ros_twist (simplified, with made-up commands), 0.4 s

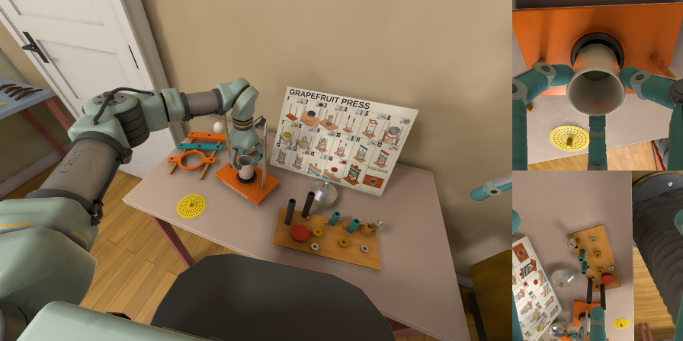R 333 -371 340, 0 0 -100, -64 77 0, 142, tips 0 -82 147, 71 41 147, -71 41 147. L 587 150 106, 1 0 -100, 0 -100 0, 48, tips 0 31 146, 30 -16 146, -27 -16 146. Base. Camera 104 15 599, 67 14 -73, 20 -98 0

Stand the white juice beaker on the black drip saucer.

right_twist: {linear: {x: 0.000, y: 0.000, z: 0.000}, angular: {x: 0.00, y: 0.00, z: 0.00}}
right_gripper: {position: 0.142}
right_thumb: {thumb_x: 0.000, thumb_y: 0.000, thumb_z: 0.000}
right_index: {index_x: 0.000, index_y: 0.000, index_z: 0.000}
right_middle: {middle_x: 0.000, middle_y: 0.000, middle_z: 0.000}
left_twist: {linear: {x: 0.000, y: 0.000, z: -0.020}, angular: {x: 0.00, y: 0.00, z: 0.00}}
left_gripper: {position: 0.033}
left_thumb: {thumb_x: 0.000, thumb_y: 0.000, thumb_z: 0.000}
left_index: {index_x: 0.000, index_y: 0.000, index_z: 0.000}
left_middle: {middle_x: 0.000, middle_y: 0.000, middle_z: 0.000}
cmd_vel: {linear: {x: 0.000, y: 0.000}, angular: {z: 0.000}}
